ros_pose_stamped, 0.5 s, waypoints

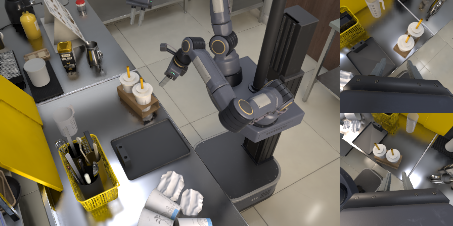R 418 -419 1136, 40 36 -84, 68 -74 0, 30. L 433 -69 1076, 39 -35 -85, -67 -74 0, 59. Base. Camera 832 863 2009, -27 -60 -75, -90 43 -2
right_pose: {position: {x: 0.4182, y: -0.4188, z: 1.1361}, orientation: {x: -0.894, y: -0.349, z: -0.262, w: 0.101}}
right_gripper: {position: 0.0299}
left_pose: {position: {x: 0.4329, y: -0.0687, z: 1.0761}, orientation: {x: 0.897, y: -0.349, z: 0.254, w: 0.097}}
left_gripper: {position: 0.0595}
base: {forward: 0.0000, left: 0.0000, turn_left: 0.000}

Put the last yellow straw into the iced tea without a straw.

finished: true
